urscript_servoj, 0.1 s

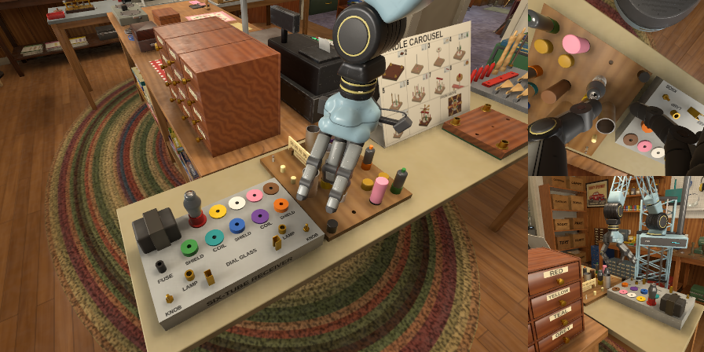R joints 42 27 19 123 -15 32 -105, 543 -230 146, 1 1 -100, -4 100 1, 39, tips 0 -33 176, 30 124 157, 0 30 178, -30 124 157. Torso joints 506. Camera 398 239 560, 44 -59 -68, -82 -58 -3
servoj([0.7280, 0.4769, 0.3277, 2.1418, -0.2632, 0.5583, -1.8258])
rq_move(189)
set_thumb([0.000, -0.033, 0.176])
set_index([0.030, 0.124, 0.157])
set_middle([0.000, 0.030, 0.178])
set_ring([-0.030, 0.124, 0.157])
set_torso([0.506])

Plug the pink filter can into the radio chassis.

servoj([0.8016, 0.4695, 0.2984, 2.1794, -0.2618, 0.5291, -1.8516])
set_thumb([0.000, -0.032, 0.176])
set_index([0.030, 0.124, 0.158])
set_ring([-0.030, 0.124, 0.158])
